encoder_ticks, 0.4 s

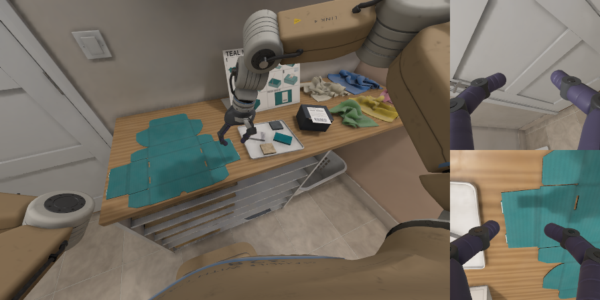R joints 118 18 -114 93 -66 20 76, 443 -154 104, 8 10 -99, 0 100 10, 48, tips 0 -36 145, 0 29 145. L joints 55 -8 53 120 79 -87 -90, 478 548 172, 89 32 -33, -6 -63 -77, 49, tips 0 37 146, 0 -29 146. Torso joints 466. Base. Camera 100 -21 482, 63 -19 -76, -28 -96 0
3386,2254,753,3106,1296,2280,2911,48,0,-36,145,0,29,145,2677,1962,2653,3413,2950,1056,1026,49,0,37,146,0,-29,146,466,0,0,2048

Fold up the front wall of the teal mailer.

3372,2245,749,3048,1327,2273,2878,55,0,-36,146,0,36,147,2410,2089,2237,3423,2796,1022,1482,56,0,37,145,0,-36,147,465,0,0,2048
